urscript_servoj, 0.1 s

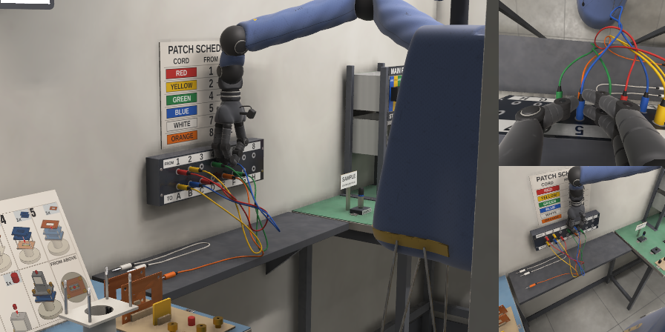R joints 117 28 -121 96 -70 23 64, 814 -166 1073, -1 0 -100, -1 100 0, 5, tips 0 -17 175, 15 9 177, -15 13 178. Torso joints 724. Base. Camera -635 1636 1481, 60 -78 -18, -79 -61 0
servoj([2.0495, 0.4889, -2.1193, 1.6693, -1.2301, 0.3970, 1.1236])
rq_move(246)
set_thumb([0.000, -0.017, 0.175])
set_index([0.015, 0.009, 0.177])
set_middle([-0.015, 0.013, 0.178])
set_torso([0.724])
set_base([0.000, 0.000, 0.0000])

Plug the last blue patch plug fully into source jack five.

servoj([2.0498, 0.4918, -2.1171, 1.6746, -1.2264, 0.3874, 1.1279])
rq_move(227)
set_thumb([0.000, -0.023, 0.176])
set_index([0.015, 0.021, 0.178])
set_middle([-0.015, 0.021, 0.178])
set_base([0.000, 0.000, -0.0003])
